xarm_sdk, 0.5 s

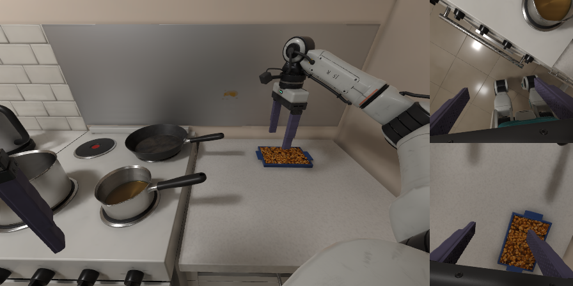R 393 -543 161, 0 0 -100, 83 -55 0, 100. L 361 95 228, 0 0 -100, 0 -100 0, 128. Base. Head -39 32. Camera 140 -57 447, 66 -54 -53, -63 -78 0
right.set_servo_cartesian([392.8, -542.7, 161.4, -179.8, 0.1, 56.5])
right.set_gripper_position(667)
left.set_servo_cartesian([360.8, 94.8, 228.5, 180.0, -0.1, 0.1])
left.set_gripper_position(850)
base.move(0.0, 0.0, 0.0)
head.move(-39.1, 31.7)

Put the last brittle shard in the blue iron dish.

finish()
